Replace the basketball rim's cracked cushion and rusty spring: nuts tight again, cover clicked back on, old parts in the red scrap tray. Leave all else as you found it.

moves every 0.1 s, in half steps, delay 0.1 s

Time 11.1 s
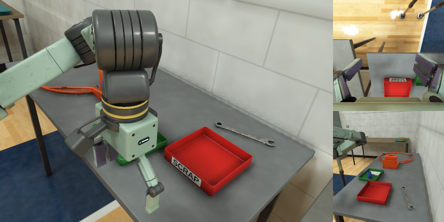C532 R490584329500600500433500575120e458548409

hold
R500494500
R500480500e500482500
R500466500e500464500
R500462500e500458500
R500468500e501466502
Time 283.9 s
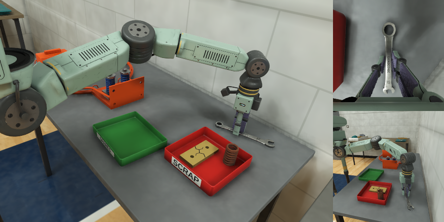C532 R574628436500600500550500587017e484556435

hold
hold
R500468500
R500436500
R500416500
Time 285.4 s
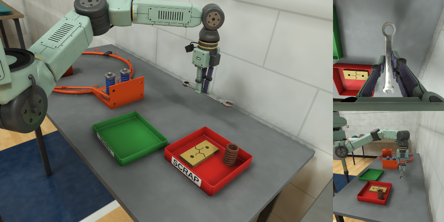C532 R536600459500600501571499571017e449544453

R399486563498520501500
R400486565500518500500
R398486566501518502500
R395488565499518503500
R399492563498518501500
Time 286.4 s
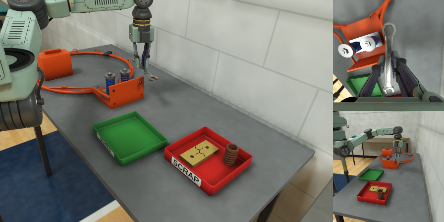C532 R479596495501600500592500540017e400545455

R401502564500518500500
R398502566500518500500
R397500564501518502500e461502484
R414500553501516502500e473498488
R430504544501514502500e479504492
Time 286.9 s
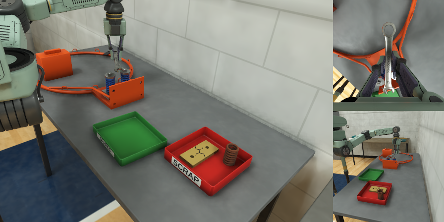C532 R452596512500600500597500524017e386548452

R460520524500508500500e486512497
R488530507
R500520500
hold
hold
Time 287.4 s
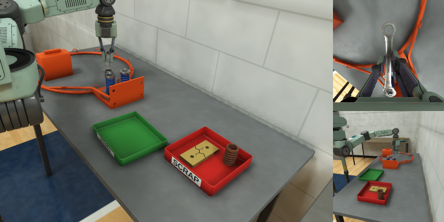C532 R444601516500600500598500519017e383551451

hold
hold
R502500499
hold
R502500499
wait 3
R501498497
R502498495500502500500
R502498495
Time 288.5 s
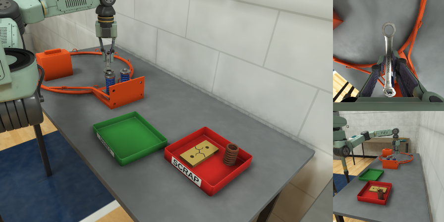C532 R445601516500600500598500519017e383551451

R502498495
R502498495
hold
R500500496
R502500495
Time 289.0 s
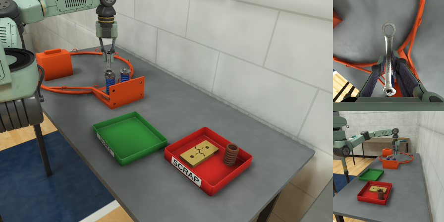C532 R445601515500600500598500518017e382551451

R502498495
R503498492
R503500492
R503500492
R504498489
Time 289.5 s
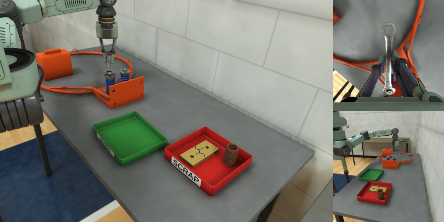C532 R446601513500600500598500518017e381550450

R504498489
R504498494498502501500
R508500499498508501500
R511500500499510498500
R511498500499510498500
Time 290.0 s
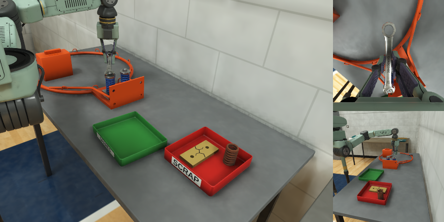C532 R447601512500600500599500516017e382550450

R511498500500512500500
R513498499500512500500
R513498499498512501500
R514500498498514501500
R514500498500514500500
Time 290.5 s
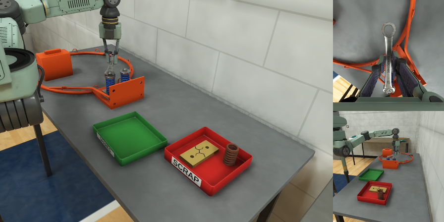C532 R450601512500600500600500507017e384551451

R514498498499512498500
R514500498499512498500
R514500498499514498500
R514500498499514498500
R514498498499514498500
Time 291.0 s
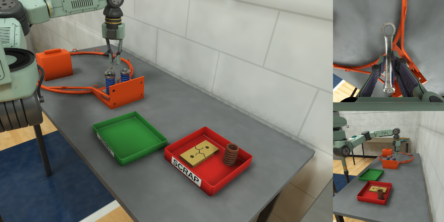C532 R453601512500600500600500497017e386551453

R514498496499514498500
R514498496499514498500
R514500496499514498500
R514500496499514498500
R514498496499512498500
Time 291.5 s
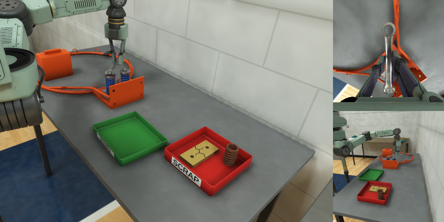C532 R456601512500600500599500487017e388551454

hold
hold
hold
R517500495499516498500
R529500492499528498500
